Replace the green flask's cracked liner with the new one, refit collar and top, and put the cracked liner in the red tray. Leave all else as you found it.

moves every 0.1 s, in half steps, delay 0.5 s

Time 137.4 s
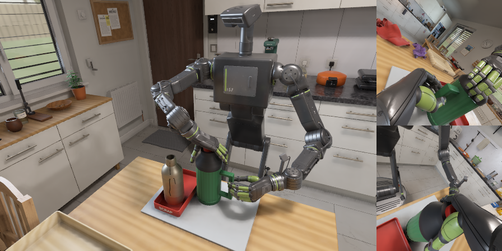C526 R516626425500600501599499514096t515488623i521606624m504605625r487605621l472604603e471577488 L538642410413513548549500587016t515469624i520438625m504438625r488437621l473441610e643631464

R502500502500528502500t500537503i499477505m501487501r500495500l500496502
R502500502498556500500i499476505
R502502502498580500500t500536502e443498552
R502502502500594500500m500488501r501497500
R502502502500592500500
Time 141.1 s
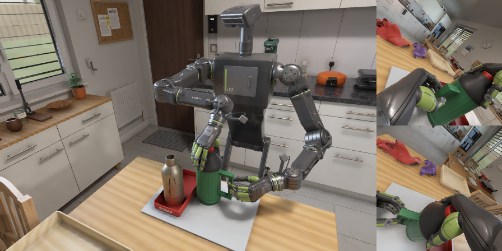C526 R517626423501600500429501430096t512491624i522604625m504604625r487600622l472598605e473574486 L538642410413513548548500587016t515469624i521438625m504437625r487437621l473441610e642631464

R496502502500512500500
R496502502500512500500t511538503
R496502502500512500500
R496502502500512500500t513538503i496480503m499490500
R494502503502512500500
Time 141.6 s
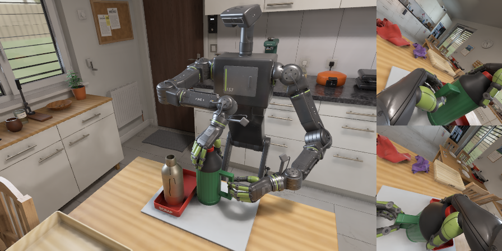C526 R517626423501600500419501441096t513491624i522604625m504604626r487600622l472598605e476575484 L538642410413513548548500588016t515468624i523437626m504437625r486436621l473441610e642631463

R494502501502512500500t515538503e509494493
R494502501500514500500
R494500501500514500500t516539503i495483503r500497501
R498498502500500500500 L498498502500500500500t503473489i498520492m500514494r501507498
Rt517539503m498492500
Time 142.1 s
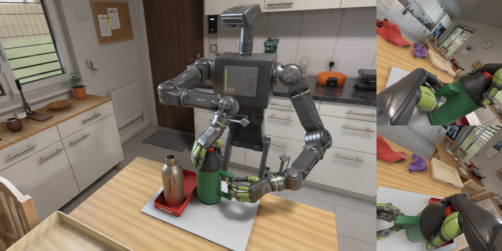C526 R518626423500600500416500445096t512490623i522602625m504603626r488599622l472598605e477575484 L538642410413513548548500588016t516468624i523437626m504436626r486436622l473441610e642631463

Rt515540503m499492501r500498500
hold
Rt512539503
Rt510535503i498483503
R496498500t505515503i498492502m500496500r500499500
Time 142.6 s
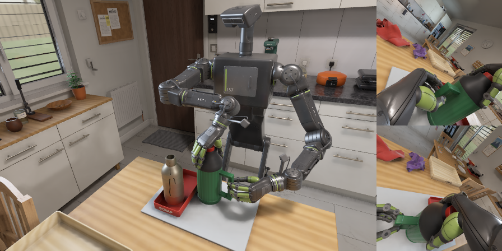C526 R518626423500600500417501445096t516490624i521603625m503603625r487599623l472598605e477574483 L538642409413513548548500587016t516467624i523436626m504436626r486435622l473441610e642631463

Rt500499500i500501500m500501500r500501500
R496496500t501498499i500503499m500503500r500503500l500503498
Rt501497499i500504499m500505499r500505500l500505497
R500494502t501491495i500512493m500513494r500513495l500515490
R500490502t500481488i500521485m500518488r501521488l499518487 Lt502474490i498517494m501511496
R500472502t500481489i500515490m501515490r501518489e502472496 L502496500t501487496i499507497m501505498r500502499
R500448504t498489493i500509493m501509493l499509492e500446496 Lt501500500i500499500m500499500r500499500
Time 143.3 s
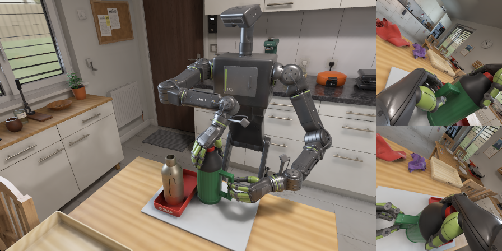C526 R517626423501600500416501446096t515487623i521605625m503604626r487600622l472598605e477574483 L538642410414513549549500587016t516468624i523437625m503437625r486436622l473441610e642631463

R499420506498500500500t499497498r500505497e498422500 L504496500t500502500i500497500m499497500r500497500l500497500
R495402507496500500500t499501500e495400509 L504496500t500504500i500495500m499495500r500495500l500495500
R479408516486500503500r500502499e480410524 L519494492t500512499i500487500m500491499r500490500l500486500
R462422528474500504500e460422544 L542492480t500524499i499477500m501482500r500478500l499476500
R453446535467500507500e451448551 L558482474t500522500i499479500m501478500r501480500l500476500
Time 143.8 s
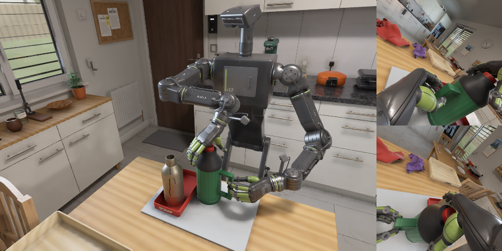C526 R517620423500600500415500447096t516468612i521623613m504623614r487622611l471618591e477568483 L538642410413513548549500587018t515470624i523437625m504437626r486436622l473441610e642631463

R447464535465500507500e449476551 L568466471
R447476533465500507500e447494551 L570448477t500505500i499495500r501494500l501494499
R447476533463500508500e451500553 L567432486l501497499
R453478533465500507500e457502550 L554432495l500497499
R459482530471500507500 L540446500
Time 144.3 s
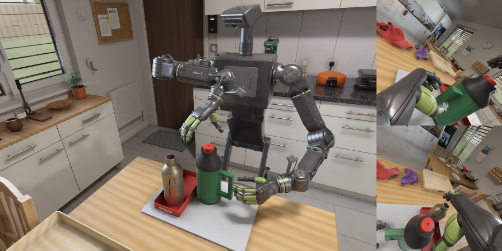C526 R510598427496598482415487448096t515470612i521624612m504624613r487625610l471620589e470546491 L546640405413513548548500588058t515491624i522416626m504419626r486416622l472417610e646629463

R472486521480500504500 L522468500
hold
L500498500
L500498502
hold
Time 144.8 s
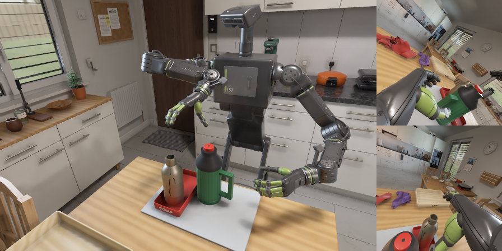C526 R497592434490587451417466456096t515470612i521624612m504624613r487625610l471620589e457545505 L563625401413513548548500588070t515496624i521411626m504410625r487410622l472409608e660620461

hold
R498498504
hold
hold
L498498502
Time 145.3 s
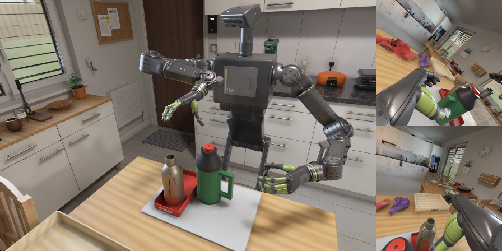C526 R495591435490585448417464457096t515470612i521624612m504624613r487625610l471620589e456546507 L564624401413513548548500588070t515496624i521411626m504410625r487410622l472408608e660619461

hold
hold
hold
hold
hold
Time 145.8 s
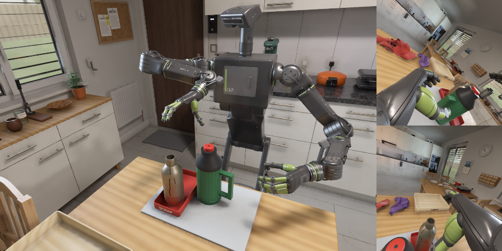C526 R495591435490585448417464457096t515470612i521624612m504624613r487625610l471620589e456546507 L564624401413513548548500588070t515496624i521411626m504410625r487410622l472408608e660619461

hold
hold
hold
hold
hold
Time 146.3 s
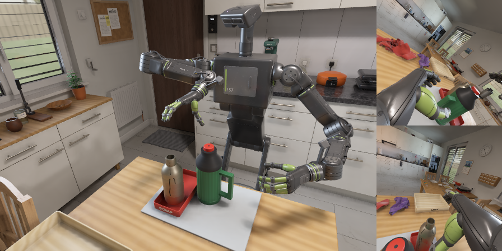C526 R495591435490585448417464457096t515470612i521624612m504624613r487625610l471620589e456546507 L564624401413513548548500588070t515496624i521411626m504410625r487410622l472408608e660619461

done
